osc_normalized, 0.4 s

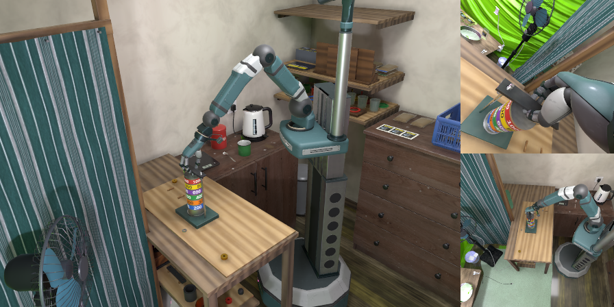R 618 183 267, 3 -7 -100, 92 39 0, 22, tips 14 28 123, 24 64 125, 6 67 125. Base. Camera 659 1692 1116, -13 -88 -46, -98 17 -5

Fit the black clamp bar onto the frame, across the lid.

[-0.002, -0.009, -0.016, 0.000, 0.000, 0.000, 0.85, 0.000, 0.000, 0.000, -0.007, -0.006, -0.001, 0.000, 0.000, 0.000, 0.000, 0.000, 0.000]
